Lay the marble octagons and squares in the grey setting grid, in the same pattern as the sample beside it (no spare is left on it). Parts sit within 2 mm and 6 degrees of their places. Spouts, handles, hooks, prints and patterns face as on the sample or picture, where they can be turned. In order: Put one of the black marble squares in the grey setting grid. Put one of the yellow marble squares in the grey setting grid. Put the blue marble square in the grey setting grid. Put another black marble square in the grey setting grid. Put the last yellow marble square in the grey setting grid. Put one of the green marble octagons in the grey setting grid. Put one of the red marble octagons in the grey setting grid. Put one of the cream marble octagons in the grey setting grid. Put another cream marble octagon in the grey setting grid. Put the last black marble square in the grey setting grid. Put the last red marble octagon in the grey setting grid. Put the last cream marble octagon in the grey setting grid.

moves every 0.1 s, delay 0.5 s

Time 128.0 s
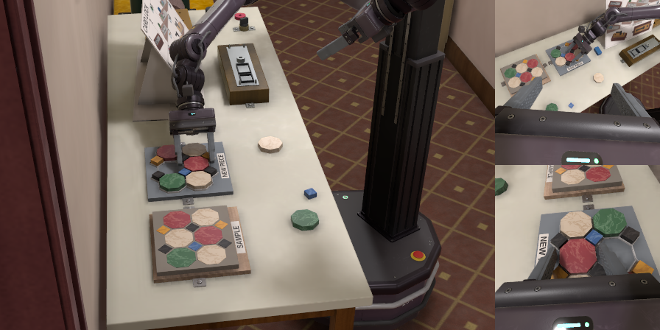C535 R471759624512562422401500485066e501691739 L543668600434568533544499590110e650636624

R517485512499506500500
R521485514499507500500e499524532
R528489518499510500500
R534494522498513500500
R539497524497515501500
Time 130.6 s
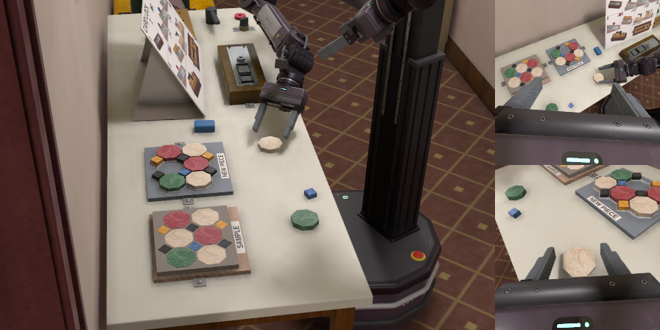C535 R515755651466555424409500541071e509718779 L543668600434568533544499590110e650636624

R500509501
R501507501
R501504502
R500502502
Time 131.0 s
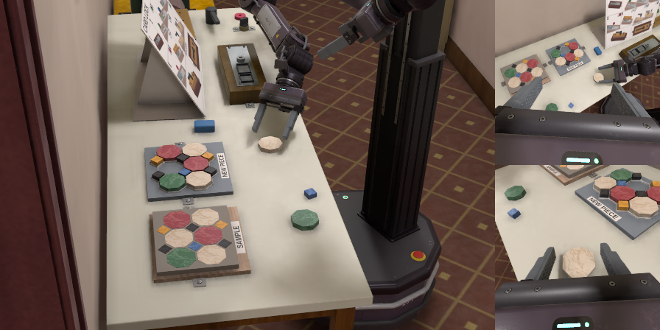C535 R515756651466555424409500540071e509718779 L543668600434568533544499590110e650636624

hold
hold
R501499501500500500478
hold
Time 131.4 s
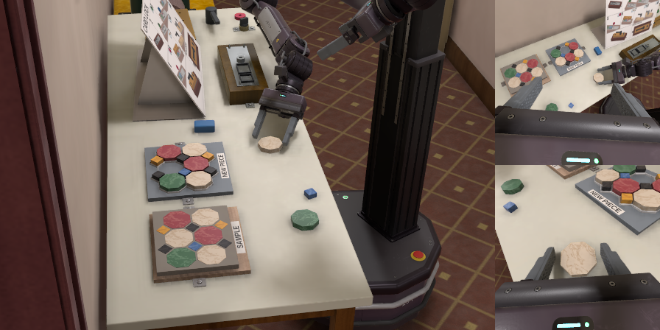C535 R515760651467555424408500540071e510719779 L543668600434568533544499590110e650636624

hold
hold
hold
hold
hold
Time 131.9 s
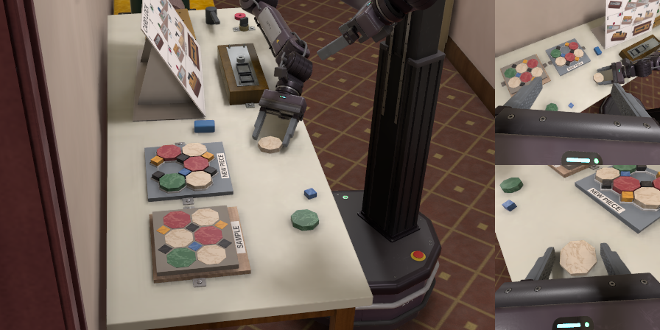C535 R515761651467555424408500540071e510719779 L543668600434568533544499590110e650636624

hold
R500491502
R498482501
R487476495500501500500
R475473489500503500500
R464480483499504500500
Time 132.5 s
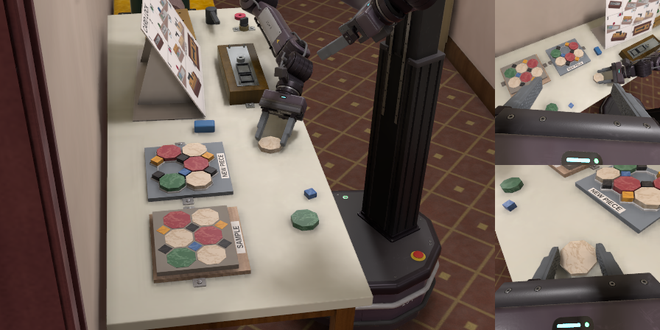C535 R515761651467555424408500540057e510719779 L543668600434568533544499590110e650636624

R456491480499505500500
R453495478500506500500e501498478
R453496479500506500500e502497475
R454497479500506500500e500493473
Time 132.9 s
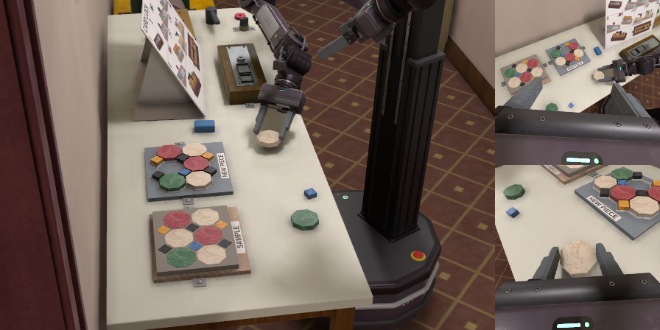C535 R511753649466555424409500541057e508717778 L543668600434568533544499590110e650636624

R453499479500506500500e499490470
R453500479500505500500e499488468
R454501479499505500500
R456503480499505500500
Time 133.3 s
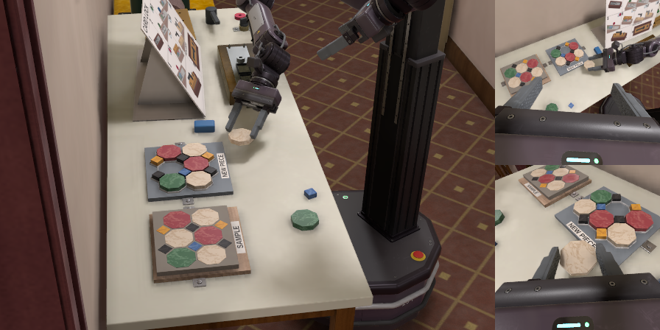C535 R491749639460555427412500548057e508716769 L543668599434568533544499590110e650636624

R461505483500504501500
R473508489
R486509495
R495505500
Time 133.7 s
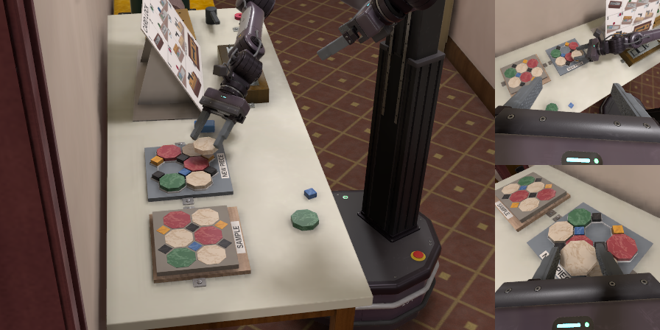C535 R470749629454556431417500556057e507710756 L543668600434568533544499590110e650636624

R499500502
hold
hold
R501503501
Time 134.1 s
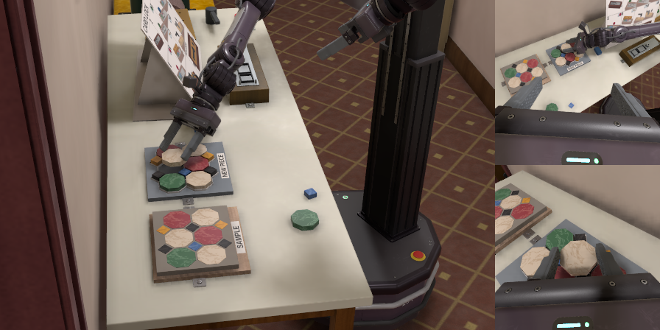C535 R455753622450555433420500559057e508704744 L543668599434568533544499590110e650636624

R500507501500499500500
R500507502
R501504502
R501502502
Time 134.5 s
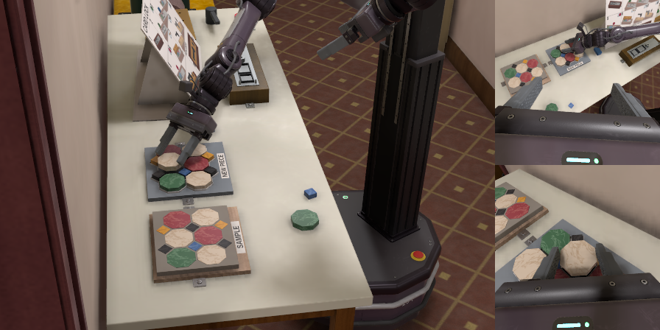C535 R454754622450555433420500559057e508704744 L543668600434568533544499590110e650636624

hold
hold
hold
hold
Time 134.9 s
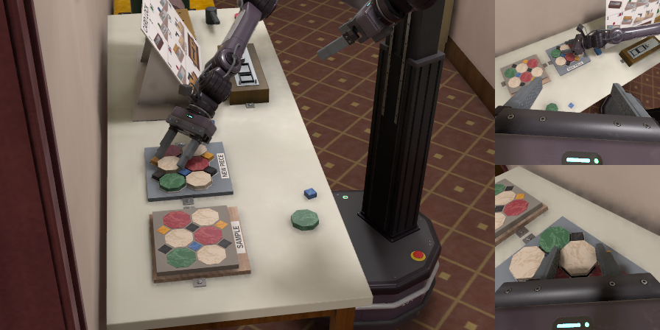C535 R454757622451555433419500559057e509704743 L543668599434568533544499590110e650636624

hold
R501498503
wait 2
R500499502
hold
R501499502499500500510
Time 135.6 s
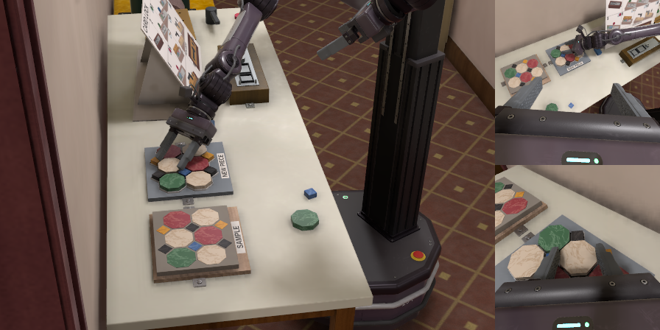C535 R454757622451555433419500559057e509704743 L543668599434568533544499590110e650636624

R501498502499500500509
hold
hold
hold
hold
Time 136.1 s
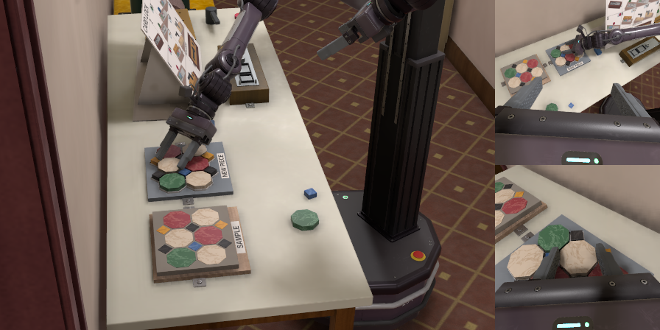C535 R454757622451555432419500559057e509704743 L543668599434568533544499590110e650636624

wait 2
R501492502
R501484503500500500524
R505475508
R511468515e492508521
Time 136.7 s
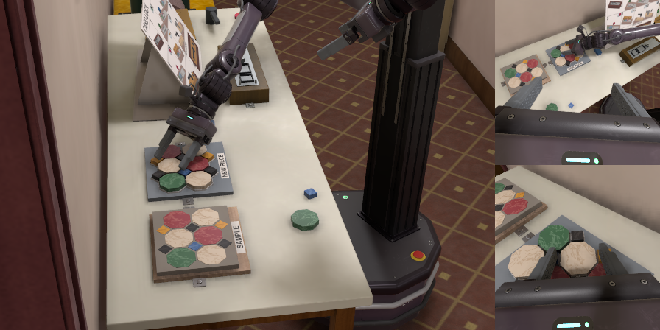C535 R454757622451555432419500559066e509704743 L543668599434568533544499590110e650636624

R519469525e493513530
R524472532e495513535
R526475535
R527478535
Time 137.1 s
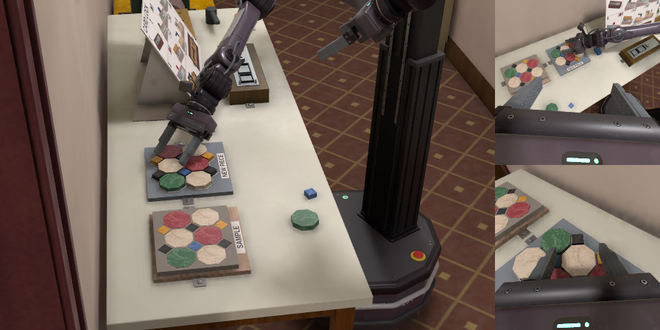C535 R455751623451555432419500559073e506705747 L543668599434568533544499590110e650636624

R526480533
R523482529
R517487522
R510491514
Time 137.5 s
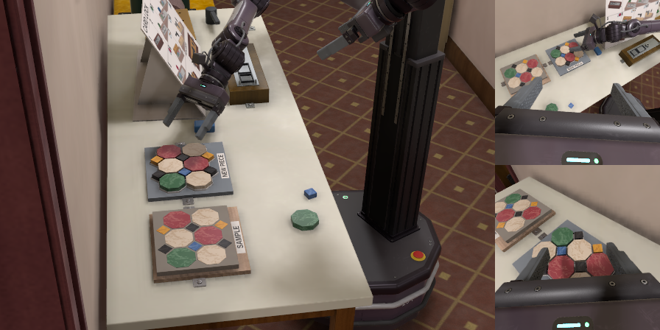C535 R465738636451555432419500559090e504710763 L543667600434568533544499590110e650636624

R505495507
hold
hold
hold
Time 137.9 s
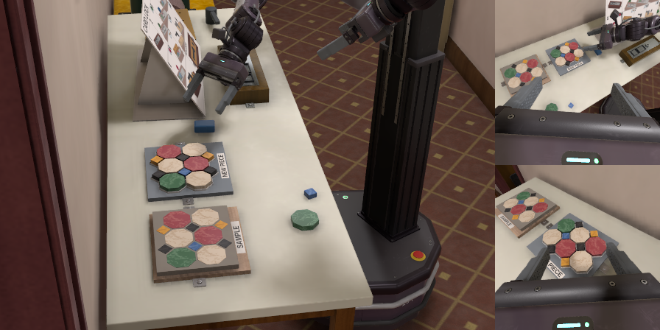C535 R475731648451555432419500559090e503713775 L543668600434568533544499590110e650636624

hold
hold
hold
hold
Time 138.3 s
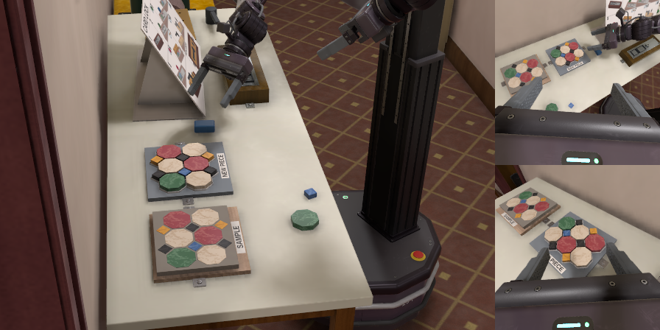C535 R476729649451555432419500559090e503713777 L543668599434568533544499590110e650636624

hold
hold
hold
hold
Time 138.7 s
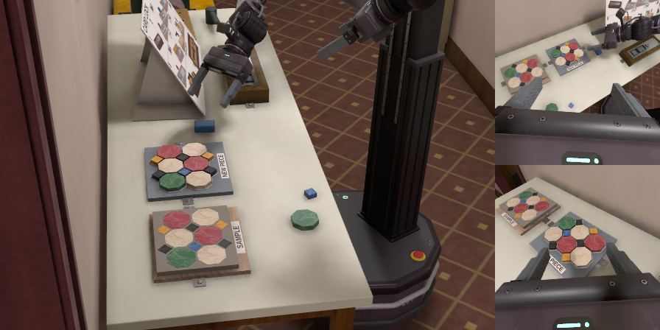C535 R476729649451555432419500559090e503713776 L543668600434568533544499590110e650636624

hold
hold
hold
hold
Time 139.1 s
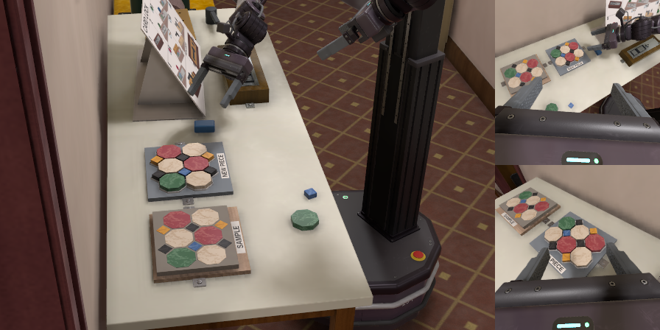C535 R476729649451555432419500559090e503713776 L543668600434568533544499590110e650636624

done
